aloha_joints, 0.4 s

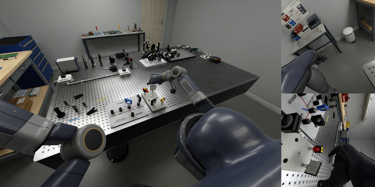R joints 81 63 -64 76 84 -60 -90, 551 -511 135, 54 -36 -76, 56 83 0, 49, tips 15 3 124, 15 91 125, 7 43 74, -10 40 66, -22 39 59. L joints -41 82 36 99 -104 -113 22, 424 255 334, 5 -6 -100, -11 -99 5, 96, tips 15 12 123, 21 -106 124, 4 -106 125, -13 -107 122, -28 -104 102. Torso joints 650. Base. Head -36 42. Camera 101 -52 608, 60 -44 -67, -59 -80 0
[-0.719, 1.430, 0.627, 1.726, -1.816, -1.964, 0.380, 1.00, 0.015, 0.012, 0.123, 0.021, -0.106, 0.124, 0.004, -0.106, 0.125, -0.013, -0.107, 0.122, -0.028, -0.104, 0.102, 1.416, 1.092, -1.126, 1.331, 1.472, -1.047, -1.574, 0.51, 0.015, 0.003, 0.124, 0.015, 0.091, 0.125, 0.007, 0.043, 0.074, -0.010, 0.040, 0.066, -0.022, 0.039, 0.059, 0.650, 0.000, 0.000, 0.000, -0.636, 0.732]

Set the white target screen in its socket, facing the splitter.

[-0.719, 1.430, 0.627, 1.725, -1.816, -1.964, 0.381, 1.00, 0.015, 0.012, 0.123, 0.021, -0.106, 0.124, 0.004, -0.106, 0.125, -0.013, -0.107, 0.122, -0.028, -0.104, 0.102, 1.381, 1.061, -1.122, 1.256, 1.477, -1.023, -1.650, 0.43, 0.015, 0.008, 0.124, 0.015, 0.083, 0.125, 0.007, 0.043, 0.073, -0.010, 0.040, 0.066, -0.021, 0.039, 0.060, 0.650, 0.000, 0.000, 0.000, -0.636, 0.732]
